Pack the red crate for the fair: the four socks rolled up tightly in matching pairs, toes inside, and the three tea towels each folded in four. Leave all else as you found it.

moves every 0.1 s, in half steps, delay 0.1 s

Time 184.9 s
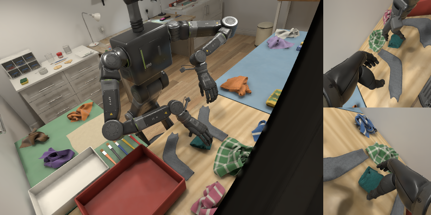C540 R512694405502600498587497451093t515492624i521600626m504601625r487602622l472601604e413649394 L528669455501600500469500595055t515488624i521418625m504418626r487417622l472416609e576605533

R500524500
R500520500
R500512500
R499504502
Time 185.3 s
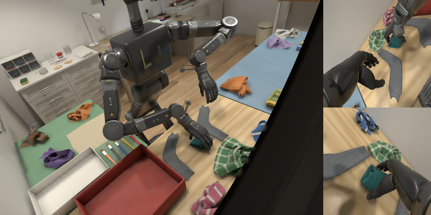C540 R512699405502600498587497451093t515492624i521600626m504601625r487602622l472601604e413651395 L528669455501600500469500595055t515488624i521418625m504418626r487417622l472416609e576605533

hold
Rt500502500m500497500r500498500
Rt500504500i500500499m500495500r500495500l500499501
Rt500504500i500500499
Rt500504500i500500499m500495500r500495500l500498501
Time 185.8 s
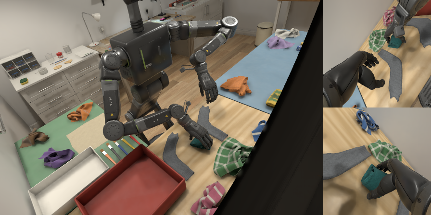C540 R512700405502600498587497451089t515494625i521599626m504598625r487600622l472601604e413652396 L528669455501600500469500595055t515488624i521418625m504418626r487417622l472416609e576605533

Rt500504500m500495500r500495500l500496502
Rt500504500i500504498m500495500r500495500l500495502
Rt500504500i500509498m500495500r500495500l500495502
Rt500504500m500495500r500495500
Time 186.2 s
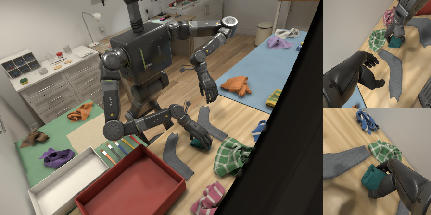C540 R512700405502600498587497451079t515500625i521595627m504592625r487593622l472596607e413652396 L528669455501600500469500595055t515488624i521418625m504418626r487417622l472416609e576605533

Rt500504500m500495500r500495500l500497501
Rt500504500m500495500r500495500l500492502
Rt500504500m500495500r500495500l500491501
Rt500504500m500495500r500495500l500492501
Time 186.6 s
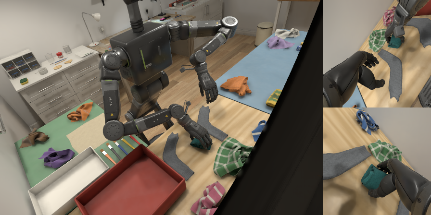C540 R512700405502600498587497451075t515504625i521602626m504586625r487587622l472591608e413652395 L528669455501600500469500595055t515488624i521418625m504418626r487417622l472416609e576605533

Rt500504500m500495500r500495500l500495500
Rt500504500m500495500r500495500l500495500
Rt500504500m500495500r500495500l500495500
Rm500495500r500495500l500495500
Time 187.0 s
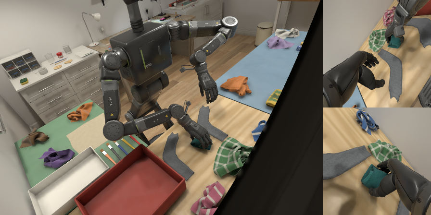C540 R512700405502600498587497451068t515508625i521602625m504580625r487581622l472581609e413652395 L528669455501600500469500595055t515488624i521418625m504418626r487417622l472416609e576605533

Rt500504500m500495500r500495500l500495500
Rt500504500m500495500r500495500l500495500
Rt500504500m500495500r500495500l500495500
Rt500504500m500495500r500495500l500495500
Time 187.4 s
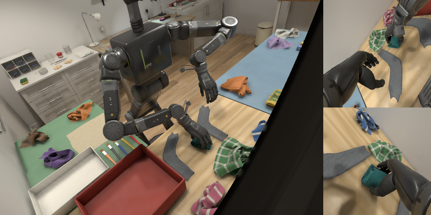C540 R512700405502600498587497451061t515513625i521602625m504574625r487575622l472575609e413652395 L528669455501600500469500595055t515488624i521418625m504418626r487417622l472416609e576605533

Rt500504500m500495500r500495500l500495500
Rt500504500m500495500r500495500l500495500
Rt500504500m500495500r500495500l500495500
Rt500504500m500494500r500495500l500495500
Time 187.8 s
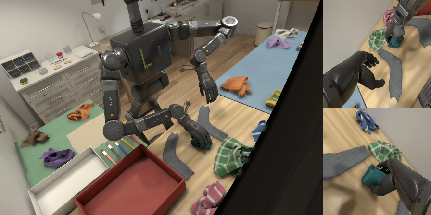C540 R512700405502600498587497451054t515517625i521602625m504569626r488569622l472569609e413652395 L528669455501600500469500595055t515488624i521418625m504418626r487417622l472416609e576605533

Rt500504500m500494500r500495500l500495500
Rt500505500m500494500r500495500l500495500
Rt500505500m500494500r500495500l500495500
Rt500505500m500494500r500495500l500495500
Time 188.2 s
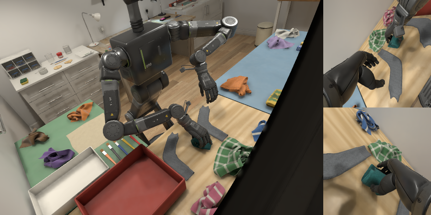C540 R512700405502600498587497451047t515521625i521602625m504562626r488563622l472562609e413652395 L528669455501600500469500595055t515488624i521418625m504418626r487417622l472416609e576605533

Rt500506499m500494499r500495500l501495500
Rt500506499m500493499r500494500l501495500
Rt500506499m500493499r500494500l500495500
Rr500494500l500495500
